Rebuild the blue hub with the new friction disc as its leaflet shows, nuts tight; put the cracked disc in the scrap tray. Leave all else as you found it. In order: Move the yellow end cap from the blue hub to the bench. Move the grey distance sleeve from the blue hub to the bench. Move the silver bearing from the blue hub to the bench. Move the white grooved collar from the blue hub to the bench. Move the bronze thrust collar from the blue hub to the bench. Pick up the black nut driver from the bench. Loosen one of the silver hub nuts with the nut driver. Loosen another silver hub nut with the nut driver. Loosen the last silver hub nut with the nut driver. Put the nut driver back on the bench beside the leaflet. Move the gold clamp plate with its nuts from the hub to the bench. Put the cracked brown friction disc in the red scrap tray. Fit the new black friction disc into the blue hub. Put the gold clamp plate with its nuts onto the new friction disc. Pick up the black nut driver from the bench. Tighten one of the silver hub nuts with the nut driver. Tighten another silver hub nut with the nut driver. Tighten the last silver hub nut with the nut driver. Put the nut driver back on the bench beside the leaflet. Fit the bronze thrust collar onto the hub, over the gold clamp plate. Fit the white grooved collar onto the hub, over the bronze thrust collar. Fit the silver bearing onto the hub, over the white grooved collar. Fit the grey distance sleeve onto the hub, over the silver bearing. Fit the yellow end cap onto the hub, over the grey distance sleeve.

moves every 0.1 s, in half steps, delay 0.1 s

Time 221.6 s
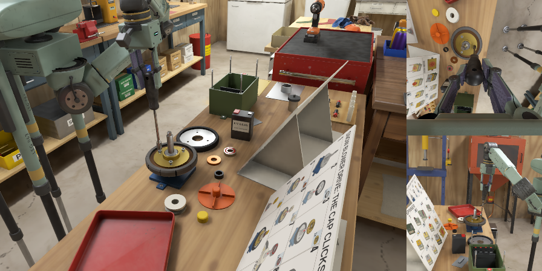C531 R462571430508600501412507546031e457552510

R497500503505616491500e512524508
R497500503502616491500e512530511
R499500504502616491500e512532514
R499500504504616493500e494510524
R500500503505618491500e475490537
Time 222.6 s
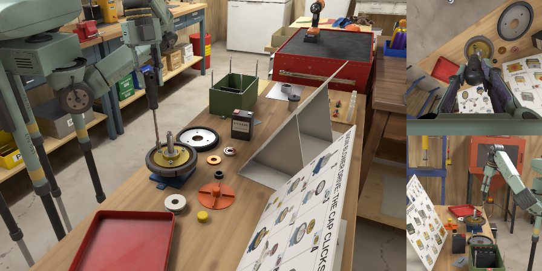C531 R462571432507598482590501544031e460563517

R504512493506526500500
R504510493
hold
R500502500500500500500
R500502500
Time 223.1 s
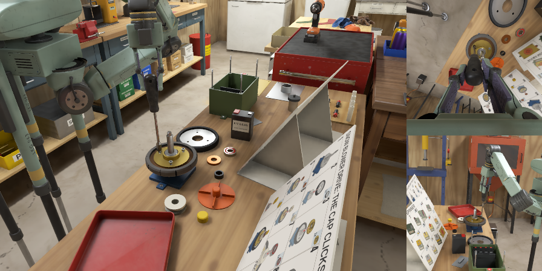C531 R462573431503599484599500516031e463566514

R500502500500492500500
R499502499499450501500e474468520
R496502499499406504500
R496502499497384506500
R497502497497382506500e437424519
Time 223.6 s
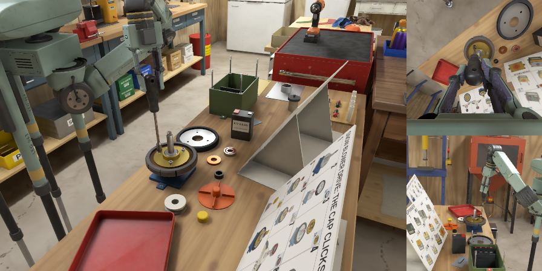C531 R462573431508599485580502559031e458560518

R498502496499384507500e456440501
R500502494499384507500e492474482
R501502496499384507500e511490473
R501502496499380507500e509488473
R501502496497382506500e499482477
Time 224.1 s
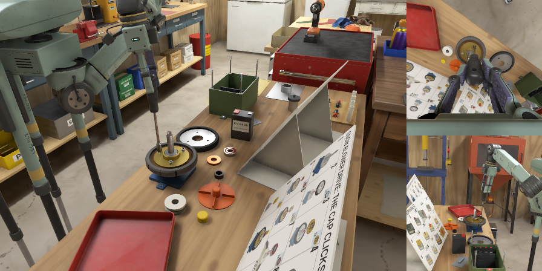C531 R462573430513599496483506598031e450547516

R503502497497384506500e503488479
R506502497498382509500e512498478
R504502498498382509500e513504480
R504502498497380506500e511506485
R504502501497382506500e508506494
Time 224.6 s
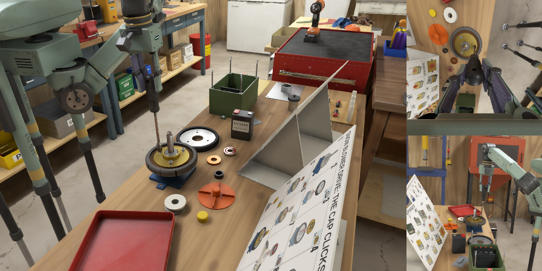C531 R463573429506600505404504529031e452545510

R506502503497382506500e504504501
R506502503497384506500e500504506
R503502503497382506500e495502512
R503502503497380506500e492502517
R503502506497382506500e490502523
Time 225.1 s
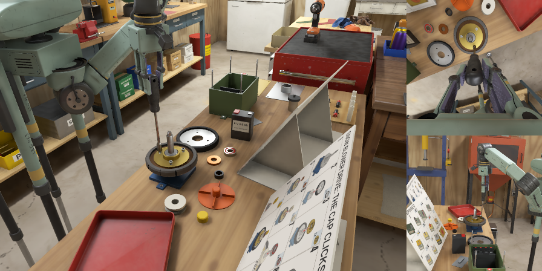C531 R464573430494600502431498428031e452545510

R503500506497382506500e487502526
R500498506497382506500e484500526
R499498504497380506500e503520524
R497498503499384504500e515534519
R497500503499384507500e507524519
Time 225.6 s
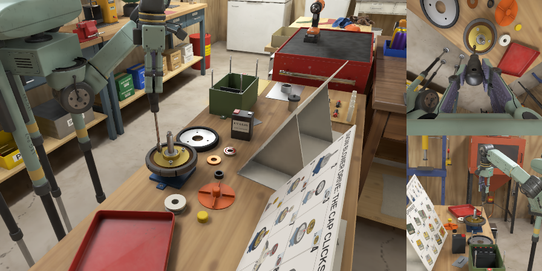C531 R464573431492599490535494406031e450548517

R497500503499384507500e477494525
R496498504497390506500e470486524
R495492506497436503500
R496486507496492499500
R499488504498552496500e534534493
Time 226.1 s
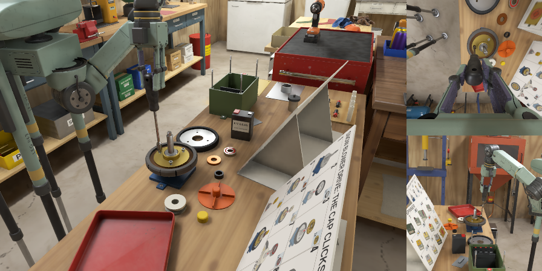C531 R463572432498599483592495461031e447549523

R501494501501596493500e558548472
R504500498504614490500
R501500496504618490500e547534457
R501500496504616490500e529514462
R501500496504616490500e513496471
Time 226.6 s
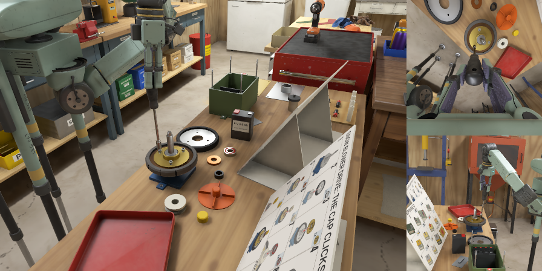C531 R463571432492599489525491404031e458558516

R500500497504618490500e498480482
R499500499504616490500e488470489
R497498497502614489500e485470492
R498498496502614489500e487476494
R499500499504618490500e491482495
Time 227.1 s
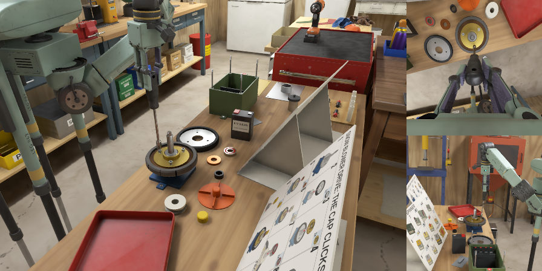C531 R463571431497600500425497433031e458554511

R497500500504616490500e494490497
R496500499502616491500e497496500
R496500499504616490500e501504501
R497498500504618490500e504510504
R499500501504618490500e507516507
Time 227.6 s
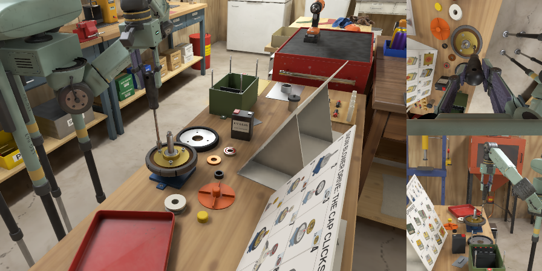C531 R462571431507600502403506525031e457552510

R497500503505618491500e509520508
R497500503505614491500e512524508
R499500501504616490500e513528509
R499500501502616491500e504522517
R499500504505616491500e486504530
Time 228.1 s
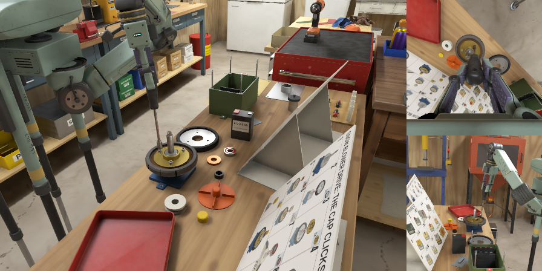C531 R461571431514599492491509599031e460558512

R502498504504614490500e483500531
R500498503504618490500e493510523
R500500503504616490500e499516516
R503500503504616490500e518532498
R503500500502608491500
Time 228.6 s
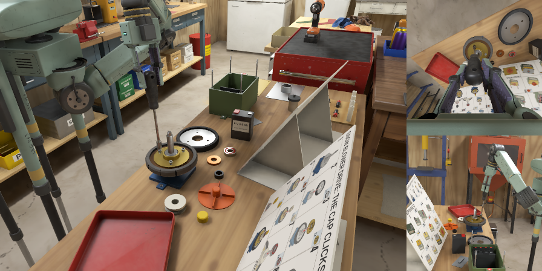C531 R462571432509598482583502555031e458560518

R505508494504570496500
R505514491508526500500
R501508493
R500502497
hold
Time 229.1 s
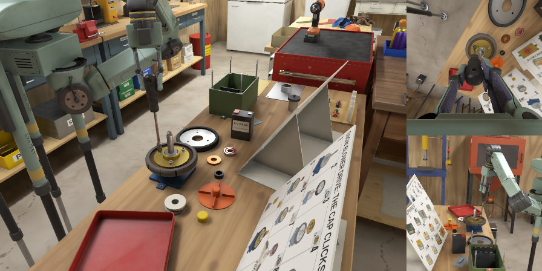C531 R462573431504599484599499516031e464567513

hold
R499502499499450504500e476470521
R497502497497402506500
R497500497497384506500e442426531
R498500496499384507500
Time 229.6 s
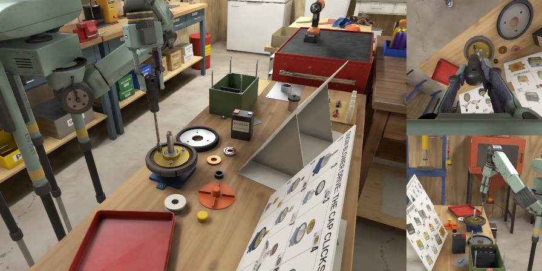C531 R462573431508599485581502558031e459561517

R500500497499382507500e453438504
R499500499497382506500e477462490
R500500497497382506500e500482479
R501498496499384507500e507488471
R503498497499382507500e510492471
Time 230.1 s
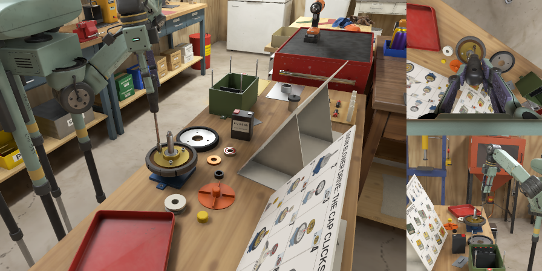C531 R462573430513599496484506599031e450548517

R501498499497382506500e500486479
R503500500497384506500e499486483
R503500500497384506500e505494483
R503500500499382507500e508500485
R503500500499384507500e507502490
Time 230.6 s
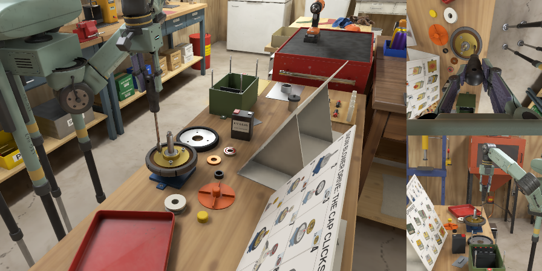C531 R463573429506600504405504531031e452545511

R501500501497382506500e503502497
R501500501497384506500e500502503
R503500503499384507500e498500509
R503498503499382507500e492500515
R502498504497384506500e488500519
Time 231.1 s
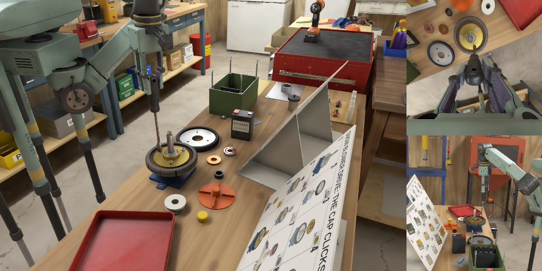C531 R463573430494600502430498429031e452545511

R500498503499382507500e487500523
R500500503499382507500e484500526
R497500503499382507500e497516524
R497500503497382506500e518538519
R499500501499384507500e512530519
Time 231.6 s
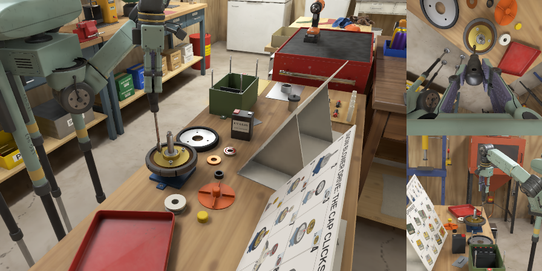C531 R463573431492599491533494406031e449547517

R500500503498384509500e484500523
R497498503497394506500e465482527
R495490506496436502500e481496521
R496486510496494499500e510520509
R499490507498552496500e539540490
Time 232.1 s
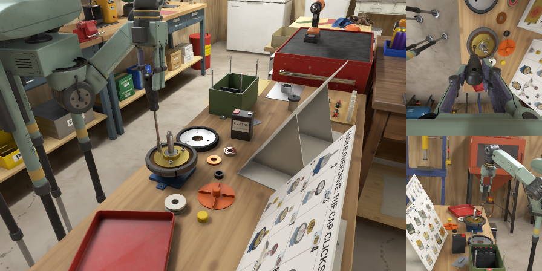C531 R462571432498599483591494459031e447549523

R501496501502594491500e551540471
R503500497504614490500
R503500497504618490500e542526460
R503500497505618491500e528514463
R501500496504618490500e510494471
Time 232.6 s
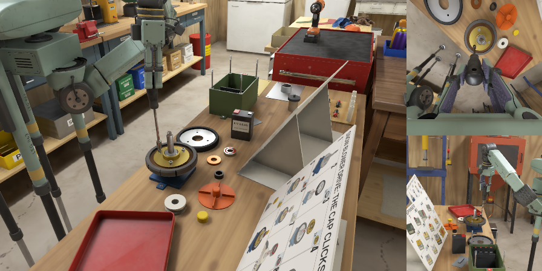C531 R463571432492599489522491403031e458558516

R500500494504616490500e495478485
R500498497504614490500e487470491
R497498497502616489500e485470492
R497498497501616490500e488478495
R497500497502614491500e491484495
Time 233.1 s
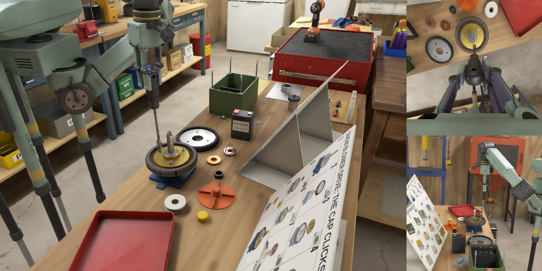C531 R463571431497600500424498435031e458553510

R497500497504616490500e493488496
R496500499504616490500e497496500
R497498500504618490500e502504504
R496500502502614491500e506512505
R496500502504618490500e507516507
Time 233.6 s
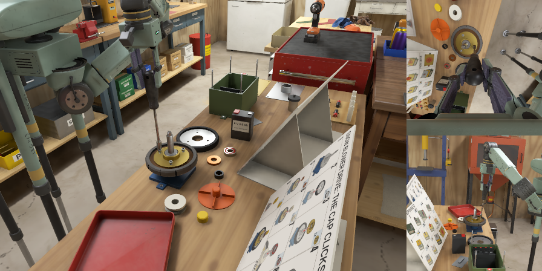C531 R462571431508600501407507537031e457551510

R497500503504618490500e509520508
R499498501505616491500e512526508
R497500503505618491500e513530509
R499500504504618490500e505522518
R500500503504616490500e485502532
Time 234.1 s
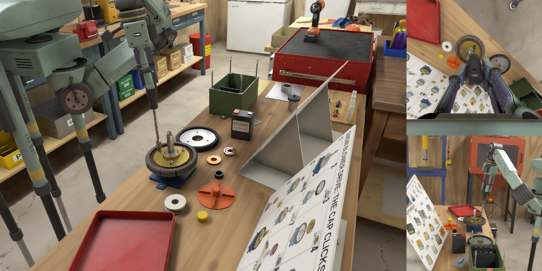C531 R461571431514599494481509598031e460558512

R500498503504614490500e483500531
R500498503504616490500e494512522
R502500504502616491500e505522512
R503500503504616490500e518532498
R504500501505606491500
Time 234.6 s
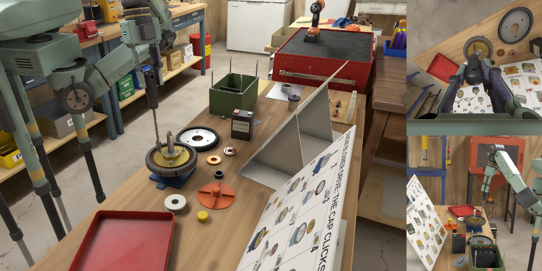C531 R462571432508598482584503554031e458561518

R504508496507570495500
R504514490506526500500
R501510493504504501500
hold
hold
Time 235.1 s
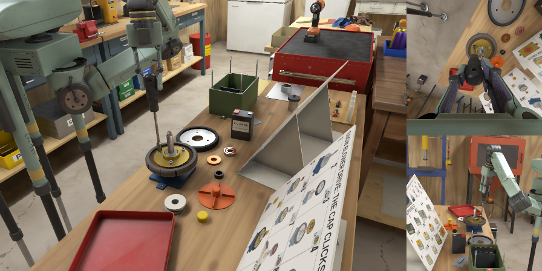C531 R462572431504599483599499514031e464567513

R500502500499450504500e476470521
R499502499497402506500
R497502497497382506500e441426533
R497502497499382507500
R498500496499380507500e446430506
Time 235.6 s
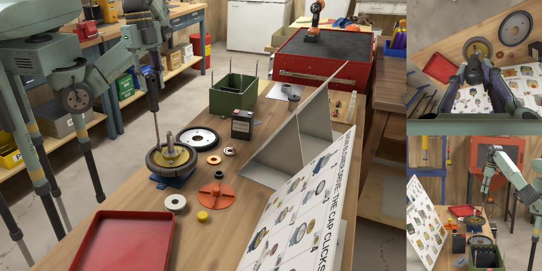C531 R462573431510599486567503574031e456557518

R498498496499384507500e477458487
R501498496499382507500e504484474
R501498496498380509500e510490471
R501498499497384506500e510492474
R501498499497382506500e503486479
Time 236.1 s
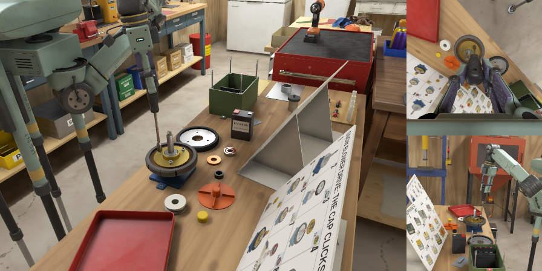C531 R462573430512599498464506593031e451547515

R504500498497380506500e502488480
R504500498497382506500e505496483
R503500500497384506500e506500487
R503500500497382506500e505502491
R503500500497380506500e501502499
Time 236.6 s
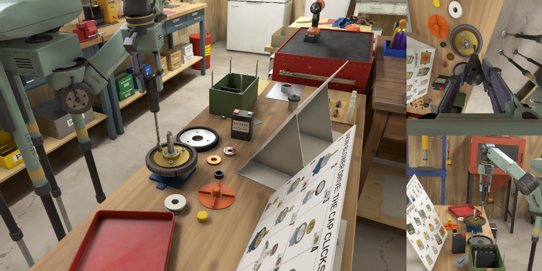C531 R463573429503600505401503510031e452545510

R503500503497382506500e499502504
R503500503497384506500e498502511
R503500503497382506500e494500516
R502498504497380506500e490500520
R502498504497382506500e486500525
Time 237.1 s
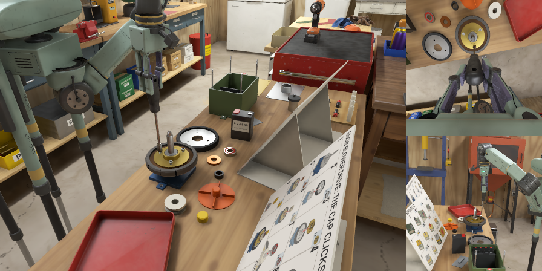C531 R464573430493600501447497416031e452545511

R500500503497382506500e482500526
R499500504497382506500e497514524
R497498503497384506500e517536520
R499500504497382506500e512532519
R499500501499384507500e483500522
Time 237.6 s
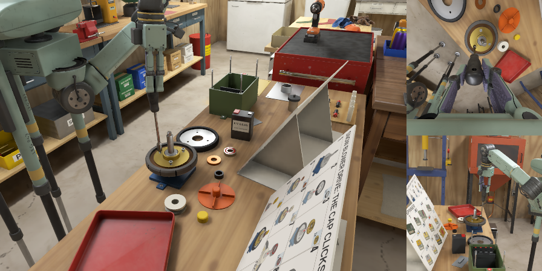C531 R463573431493599489552494415031e451549518

R497498503497392506500e464478524
R495490506496436502500e480492519
R495486509494494497500e509520511
R497490506498552496500e540540488
R500496500502594491500e552542469
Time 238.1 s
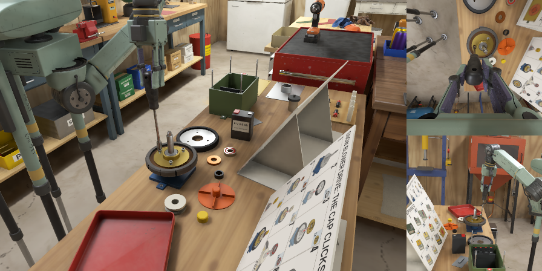C531 R462571432498598482588493453031e448550523

R503500497504614490500
R503500497505616491500e547534457
R501500499505616491500e529512462
R500500497504616490500e506488476
R500498497504616490500e491474486
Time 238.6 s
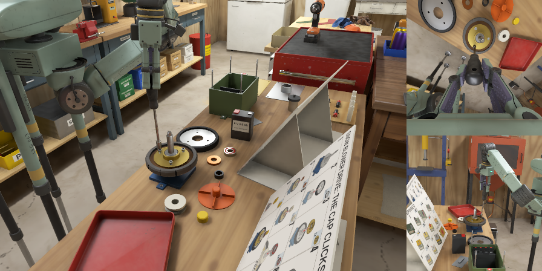C531 R463571432492599492501492400031e460559513

R500498497504614490500e487470491
R500500497502616489500e485470492
R499500499502618489500e488476495
R499498499504614490500e490484496
R499498499502616491500e494490497
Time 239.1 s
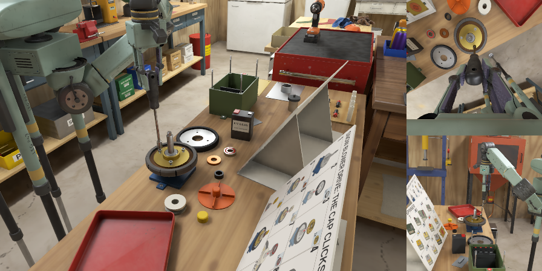C531 R463571431499600501412500453031e457552510

R499500499504618490500e497496500
R497500500504614490500e501502501
R496500502505614491500e504510504
R497500500505618491500e507516507
R497500500504618490500e510522507
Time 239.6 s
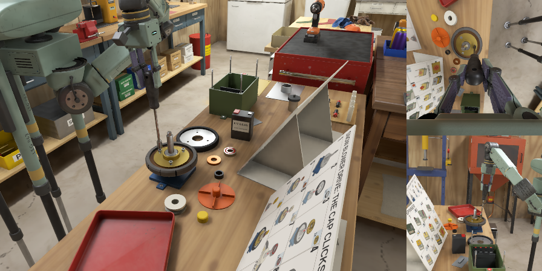C531 R462571431510600501418508556031e457552511

R499498501502618491500e513528509
R499498501504614493500e513528509
R499500501505614491500e504520517
R499502501504618490500e486504530
R500500503504616490500e483502531
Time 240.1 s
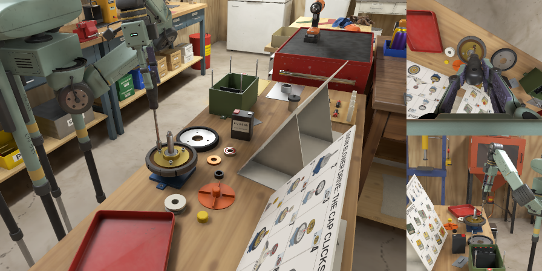C531 R462571431514599490513508599031e460559513

R500498503504618490500e493510523
R500498503504614490500e505520512
R501498501504618490500e518532500
R503502500504610490500
R504508496504570496500
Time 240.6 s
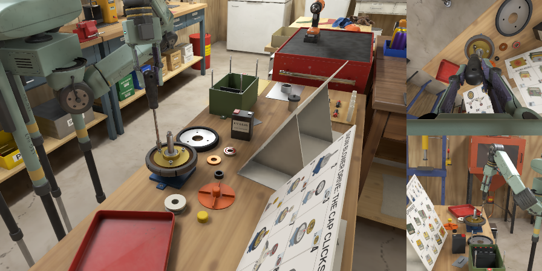C531 R462571432508598482590501544031e459562518

R504514490507524501500
hold
hold
hold
R501502499500450503500e476470521
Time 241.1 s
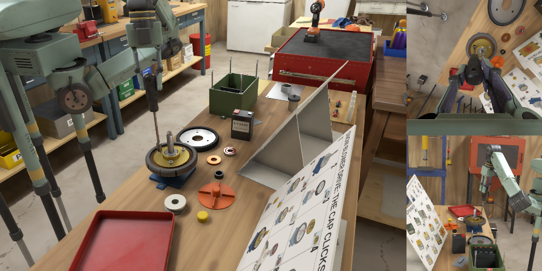C531 R462572431504599483599499514031e464567513

R500504497499400507500
R499504499497382506500e441428533
R499504499497382506500
R500504497499382507500e447432508
R500504497499378507500e475458488
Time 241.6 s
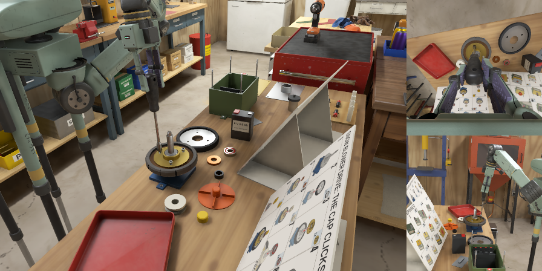C531 R462572430511599488550505587031e453553519

R500504497499380507500e505486477
R503504497499382507500e510490474
R503504497498380509500e511494473
R501504499499378507500e502488480
R503504500499380507500e500488482
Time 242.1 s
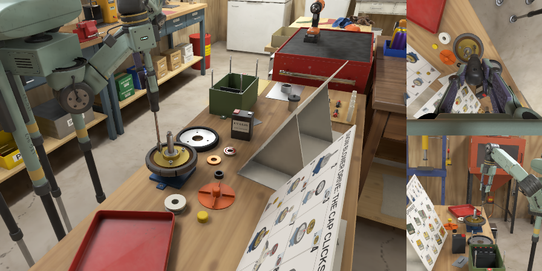C531 R462572430512599500444506583031e451546514

R503504500498382509500e506496484
R503504500499380507500e509502487
R501504501499380507500e507504493
R501504501497382506500e503504500
R501504501496380507500e500504506
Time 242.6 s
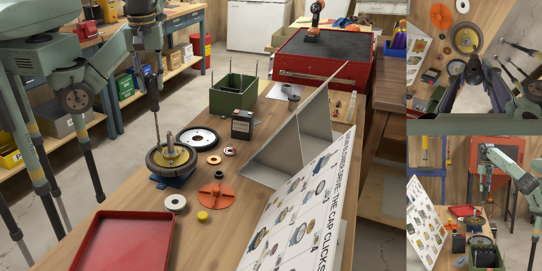C531 R463572430501600505401502488031e452545510

R501504501498380509500e496502510
R501504501499380507500e494502516
R500502503497380506500e490502520
R500502503497382506500e488502525
R500502503496382507500e484502526
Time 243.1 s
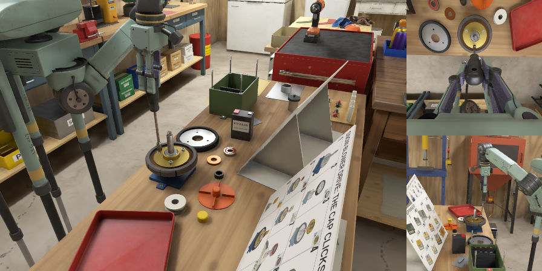C531 R463572430492600498467496406031e451545513

R500502503499380507500e483500528
R499502501499380507500e480500528
R499502501499382507500e480498528
R499502501499380507500e480498525
R499502501497390506500e484502521
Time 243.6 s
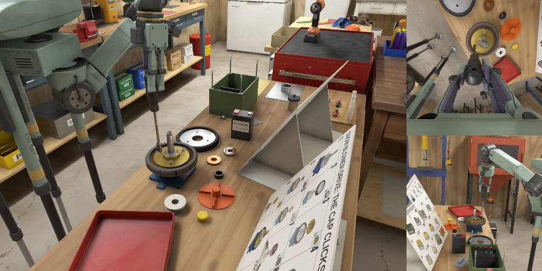C531 R463572431494599487570495428031e446545520

R497496506496436502500e498514517
R496488510496492499500e522532509
R499490507498552496500e555552487
R501496501501596493500e564554468
R503500497504614490500
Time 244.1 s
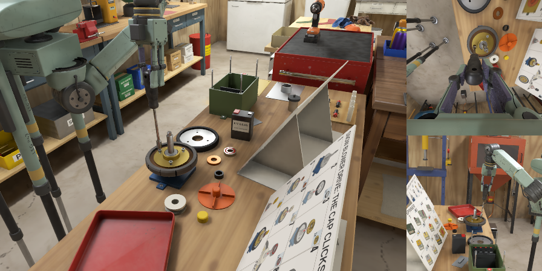C531 R462571433496599483579492439031e449552522

R501500499504618490500e549534455
R501500499504616490500e531514463
R503500497504614490500e510492474
R501500496504616490500e495476482
R498498496504616490500e487470488
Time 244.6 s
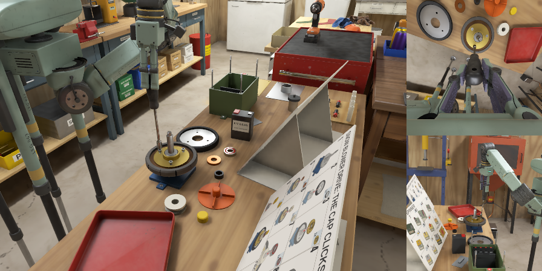C531 R463571432492600494481493402031e460558512

R499498499502618489500e485470492
R499498499502616489500e488478495
R499500499504616490500e491482495
R497500497504616490500e493488496
R497500497504616490500e497496500
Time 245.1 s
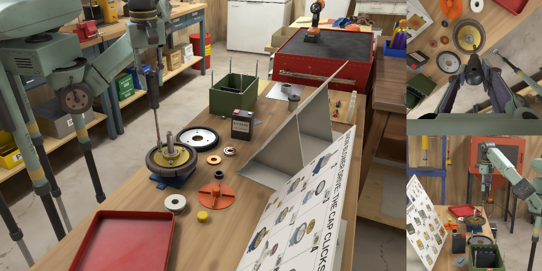C531 R463571431501600502404502473031e457552510

R497500500504616490500e501504501
R497500500504616493500e504510504
R497500500504618493500e507516507
R497498500504616490500e510522507
R499498501504618490500e513526509
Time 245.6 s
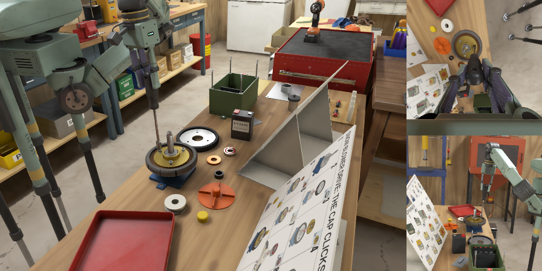C531 R462571431511599499432509573031e458553511

R497500503505616491500e513528509
R497500503504616490500e504520517
R500500503504616490500e486504530
R500498503504616490500e483500531
R500500503504616490500e493510523
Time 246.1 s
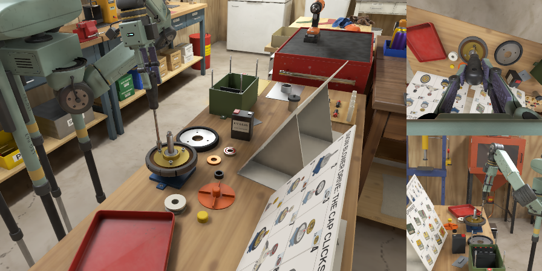C531 R462571432514598488534507594031e459558515

R500500503504618490500e509526508
R501500501504618490500e528540487
R503502500505610491500e522532490
R504508496506568497500
R504512493506526500500
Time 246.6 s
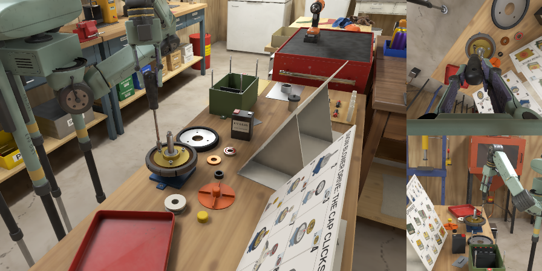C531 R462571432505598481598499520031e461565516

R503510494
hold
hold
R501502499
R501502499501492501500e493490505
